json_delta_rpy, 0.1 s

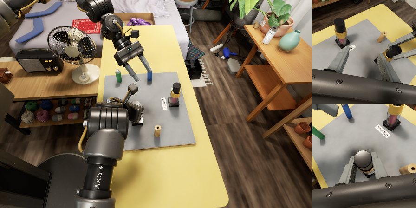R 548 124 129, 35 62 -70, 87 -50 0, 32. L 589 239 186, 49 -61 -62, -78 -63 0, 62. Base. Camera 552 -253 666, 12 57 -81, 99 -14 4

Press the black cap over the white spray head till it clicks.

{"right": {"position": {"x": -0.3, "y": -0.6, "z": 0.4}, "grip": 0.43}}
